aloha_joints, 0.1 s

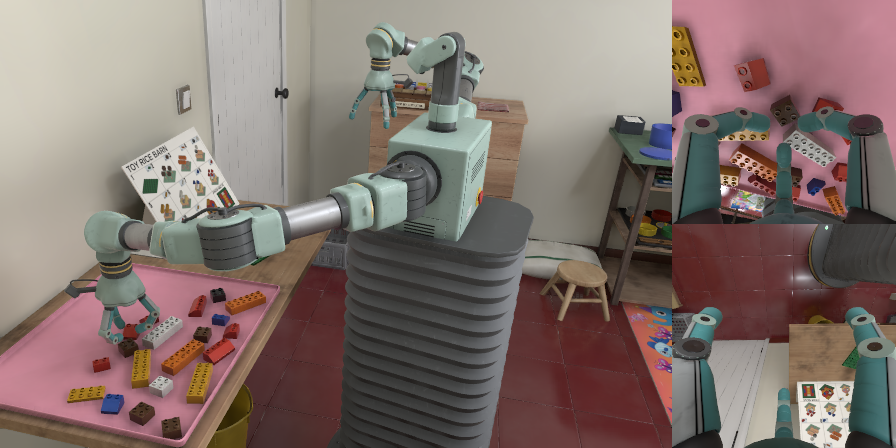R joints -14 108 41 114 -113 134 97, 327 -427 332, 0 0 -100, 35 94 0, 142, tips 0 -82 147, 71 41 147, -71 41 147. L joints 86 60 -97 68 -116 95 -43, 528 509 54, 0 0 -100, 92 -38 0, 34, tips 0 25 132, 22 -13 132, -22 -13 132. Torso joints 396. Base. Camera -251 1230 777, 36 -83 -42, -91 -41 3
[1.501, 1.045, -1.696, 1.185, -2.029, 1.652, -0.749, 0.24, 0.000, 0.025, 0.132, 0.022, -0.013, 0.132, -0.022, -0.013, 0.132, -0.245, 1.876, 0.719, 1.984, -1.973, 2.343, 1.685, 1.00, 0.000, -0.082, 0.147, 0.071, 0.041, 0.147, -0.071, 0.041, 0.147, 0.396, 0.000, 0.000, 0.000]

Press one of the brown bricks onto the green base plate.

[1.470, 1.037, -1.691, 1.173, -2.020, 1.621, -0.749, 0.24, 0.000, 0.025, 0.132, 0.022, -0.012, 0.132, -0.022, -0.012, 0.132, -0.246, 1.877, 0.719, 1.984, -1.973, 2.343, 1.685, 1.00, 0.000, -0.082, 0.147, 0.071, 0.041, 0.147, -0.071, 0.041, 0.147, 0.396, 0.000, 0.000, 0.000]
